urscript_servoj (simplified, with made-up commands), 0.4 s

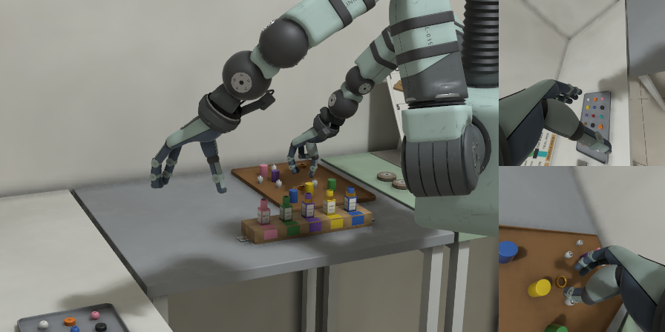R joints 142 45 -12 99 4 4 -37, 507 -470 852, 0 0 -100, 98 -21 0, 31, tips 13 17 105, 20 61 106, 5 61 105, -8 34 55. L joints 170 -13 -36 129 -34 -11 -11, 434 287 1053, 0 0 -100, -100 0 0, 81, tips 13 10 103, 18 -89 104, 3 -89 105, -11 -90 102. Torso joints 680. Base. Camera -109 1373 1444, 36 -89 -29, -92 -38 0
right: servoj([2.4738, 0.7848, -0.2069, 1.7288, 0.0770, 0.0630, -0.6379])
right: rq_move(157)
right: set_thumb([0.013, 0.017, 0.105])
right: set_index([0.020, 0.061, 0.106])
right: set_middle([0.005, 0.061, 0.105])
right: set_ring([-0.008, 0.034, 0.055])
left: servoj([2.9650, -0.2221, -0.6251, 2.2571, -0.5964, -0.1935, -0.1960])
left: rq_move(0)
left: set_thumb([0.013, 0.010, 0.103])
left: set_index([0.018, -0.089, 0.104])
left: set_middle([0.003, -0.089, 0.105])
left: set_ring([-0.011, -0.090, 0.102])
set_torso([0.680])
set_base([0.000, 0.000, 0.0000])

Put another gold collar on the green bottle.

right: servoj([2.4544, 0.7878, -0.1996, 1.7190, 0.0705, 0.0661, -0.6386])
right: set_thumb([0.012, 0.017, 0.105])
set_base([0.000, 0.000, 0.0004])
